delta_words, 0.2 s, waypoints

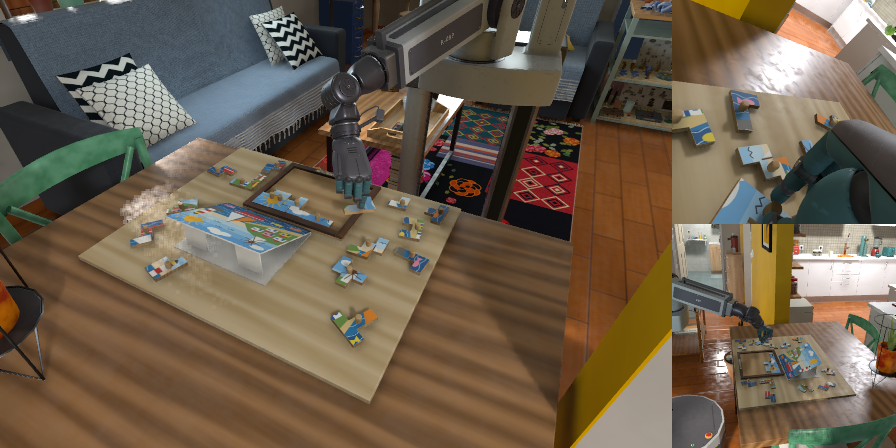R 49 510 720, 0 100 0, 22 0 -98, 0, tips 16 40 122, 19 62 123, 6 37 87, -9 31 78, -19 32 70. Base. Camera 596, 0 63 78, 100 0 0

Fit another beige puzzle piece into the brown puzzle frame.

R left 31 near 7 cw 16t500506498i500497500m500500500r500500500l500500500 B500500500
